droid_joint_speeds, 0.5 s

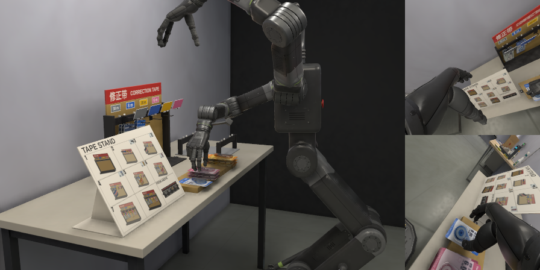R joints 68 10 -84 98 63 -58 6, 360 147 91, 0 0 -100, 15 99 0, 59, tips 15 10 124, 24 84 125, 6 84 125, -10 40 66, -21 39 60. L joints 7 127 32 94 121 -83 22, 370 365 567, 0 0 -100, -100 0 0, 96, tips 15 12 123, 21 -106 124, 4 -106 125, -13 -107 122, -28 -104 102. Torso joints 289. Base. Camera -78 1749 542, 26 -95 -19, -97 -26 -1

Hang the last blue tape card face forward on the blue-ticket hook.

[-0.13, 0.01, -0.11, -0.11, -0.15, 0.15, 0.01, 0.38, 0.000, 0.000, 0.000, 0.000, 0.000, 0.000, 0.000, 0.000, 0.000, 0.000, 0.000, 0.000, 0.000, 0.000, 0.000, 0.00, 0.00, 0.00, 0.00, 0.00, 0.00, 0.00, 0.00, 0.000, 0.000, 0.000, 0.000, 0.000, 0.000, 0.000, 0.000, 0.000, 0.000, 0.000, 0.000, 0.000, 0.000, 0.000, 0.001, 0.000, 0.000, 0.000]
